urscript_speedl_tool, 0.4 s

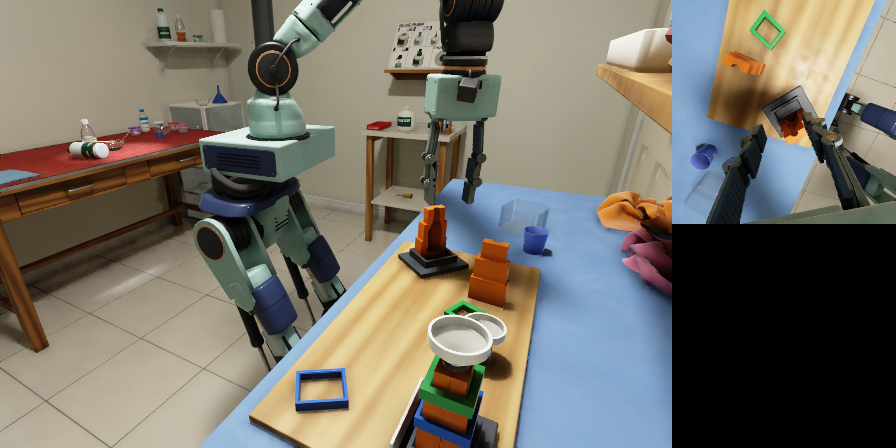R 187 207 618, -1 100 0, -100 -1 -8, 54. Camera 369, -1 39 92, 100 2 0

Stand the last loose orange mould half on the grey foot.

speedl(in_tool([0.175, -0.077, -0.003, 0.02, 0.02, 1.19]), a=5)
rq_move(148)
